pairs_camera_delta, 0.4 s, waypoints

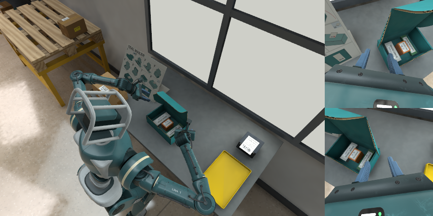R 143 134 1222, 20 -13 97, 98 10 -19, 50. L -99 -77 1391, 70 32 64, 13 82 -55, 50. Base. Camera 1234, -1 -61 -79

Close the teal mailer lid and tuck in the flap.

R: position x=+32 y=-51 z=-14 rotation rx=-12.1 ry=+6.6 rz=+40.3 grip=+17 | L: position x=+39 y=-54 z=-12 rotation rx=-17.5 ry=-33.1 rz=-17.9 grip=+17 | base forward=+0 left=+0 turn_left=+0.0
